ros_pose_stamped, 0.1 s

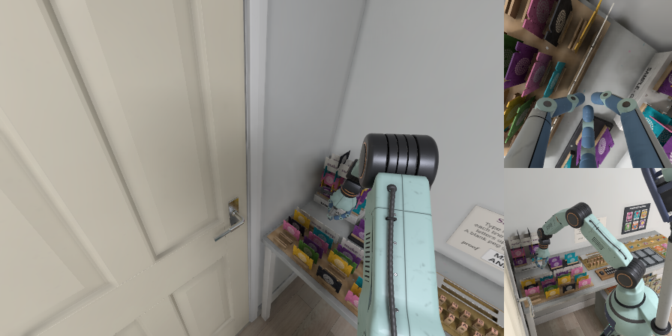R 380 -455 106, 20 1 -98, 11 -99 1, 12, tips 0 -14 146, 12 7 146, -12 7 147. Base. Camera 47 162 744, 70 -45 -55, -54 -84 0
pose: {position: {x: 0.3795, y: -0.4550, z: 0.1062}, orientation: {x: 0.993, y: 0.057, z: 0.099, w: 0.001}}
gripper: {position: 0.0123}
thumb: {thumb_x: 0.0000, thumb_y: -0.0140, thumb_z: 0.1460}
index: {index_x: 0.0123, index_y: 0.0069, index_z: 0.1464}
middle: {middle_x: -0.0123, middle_y: 0.0074, middle_z: 0.1467}
base: {forward: 0.0000, left: 0.0000, turn_left: 0.000}

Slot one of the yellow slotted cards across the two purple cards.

pose: {position: {x: 0.4209, y: -0.4257, z: 0.1062}, orientation: {x: 0.994, y: 0.052, z: 0.098, w: -0.004}}
gripper: {position: 0.0122}
thumb: {thumb_x: 0.0000, thumb_y: -0.0137, thumb_z: 0.1459}
index: {index_x: 0.0118, index_y: 0.0067, index_z: 0.1462}
middle: {middle_x: -0.0126, middle_y: 0.0076, middle_z: 0.1469}
